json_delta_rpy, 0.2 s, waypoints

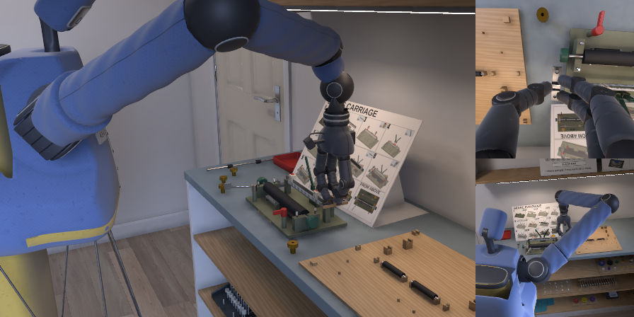R 721 -299 115, -1 1 -100, -20 98 1, 7, tips 0 -16 176, 15 14 178, -15 14 178. Base. Camera 323 -1454 597, 13 94 -30, 99 -15 -5

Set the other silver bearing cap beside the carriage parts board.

{"arm": {"position": {"x": 34.0, "y": -20.4, "z": -49.4}, "rotation": {"roll": -0.6, "pitch": -0.6, "yaw": 0.3}, "grip": 0.00, "thumb": {"thumb_x": 0.0, "thumb_y": 2.5, "thumb_z": -1.4}, "index": {"index_x": 0.0, "index_y": -0.9, "index_z": 0.0}, "middle": {"middle_x": 0.0, "middle_y": -3.2, "middle_z": -1.1}}, "base": {"forward": 0.0, "left": 0.7, "turn_left": 0.0}}
